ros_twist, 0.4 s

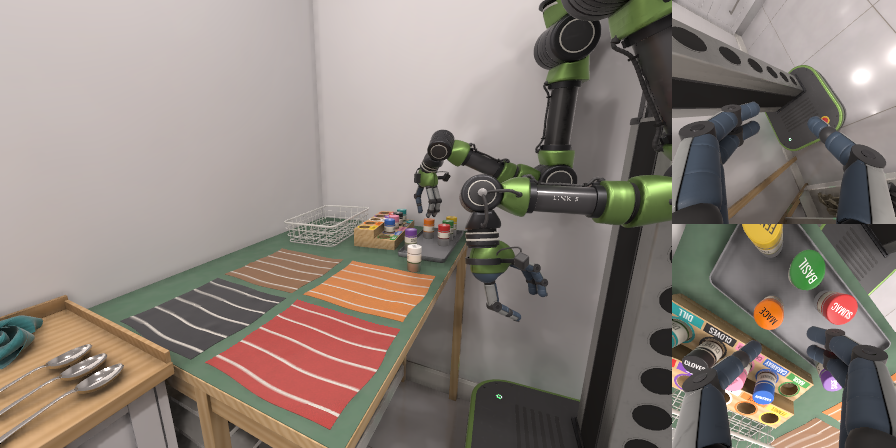R 432 -182 891, 0 0 -100, -70 72 0, 50, tips 0 -34 145, 12 33 146, -12 33 147. L 148 239 808, -60 -22 -77, 51 64 -58, 53, tips 0 35 146, 12 -34 146, -12 -34 146. Base. Camera 217 912 1127, 45 -86 -25, -89 -45 -4

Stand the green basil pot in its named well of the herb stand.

right_twist: {linear: {x: -0.125, y: -0.048, z: -0.012}, angular: {x: 0.02, y: -0.01, z: 0.17}}
right_gripper: {position: 0.050}
right_thumb: {thumb_x: 0.000, thumb_y: 0.000, thumb_z: 0.000}
right_index: {index_x: 0.000, index_y: 0.000, index_z: 0.000}
right_middle: {middle_x: 0.000, middle_y: 0.000, middle_z: 0.000}
left_twist: {linear: {x: -0.001, y: 0.000, z: 0.000}, angular: {x: 0.00, y: 0.00, z: 0.00}}
left_gripper: {position: 0.053}
left_thumb: {thumb_x: 0.000, thumb_y: 0.000, thumb_z: 0.000}
left_index: {index_x: 0.000, index_y: 0.000, index_z: 0.000}
left_middle: {middle_x: 0.000, middle_y: 0.000, middle_z: 0.000}
cmd_vel: {linear: {x: 0.000, y: 0.000}, angular: {z: 0.000}}
